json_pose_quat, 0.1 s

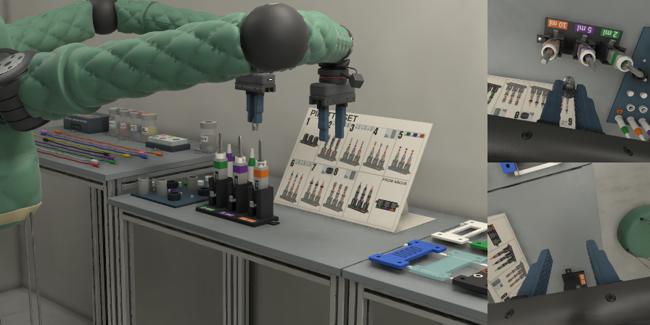R 726 -466 274, 0 0 -100, -100 -7 0, 46. L 777 -139 269, 0 1 -100, 0 100 1, 17. Camera -619 -1731 591, 64 74 -20, 76 -65 0
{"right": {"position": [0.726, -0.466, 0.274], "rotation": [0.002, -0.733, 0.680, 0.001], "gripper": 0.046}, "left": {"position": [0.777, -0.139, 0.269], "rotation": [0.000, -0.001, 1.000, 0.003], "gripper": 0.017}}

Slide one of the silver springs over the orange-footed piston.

{"left": {"position": [0.763, -0.174, 0.277], "rotation": [0.000, -0.001, 1.000, 0.002], "gripper": 0.000}}
